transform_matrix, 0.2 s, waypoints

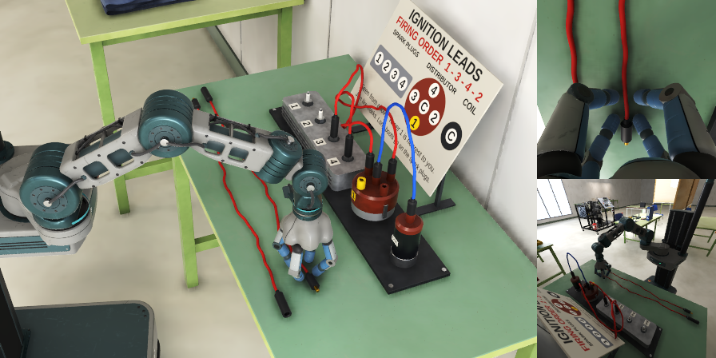R 640 -170 18, 0 0 -100, 89 -46 0, 36, tips 0 -27 157, 28 0 157, 0 27 157, -27 0 158. Base. Camera 477 -1246 1204, 6 75 -65, 100 -8 0
matrix: 0.459 0.889 -0.003 0.640 0.889 -0.459 -0.001 -0.170 -0.003 -0.002 -1.000 0.018; gripper: 0.036; thumb: 0.000 -0.027 0.157; index: 0.028 0.000 0.157; middle: 0.000 0.027 0.157; ring: -0.027 0.000 0.158
base: 0.000 0.000 0.000

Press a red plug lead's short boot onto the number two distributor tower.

matrix: 0.459 0.888 -0.001 0.640 0.888 -0.459 -0.001 -0.170 -0.002 -0.001 -1.000 0.019; thumb: 0.000 -0.028 0.157; index: 0.028 0.000 0.158; ring: -0.028 0.000 0.158
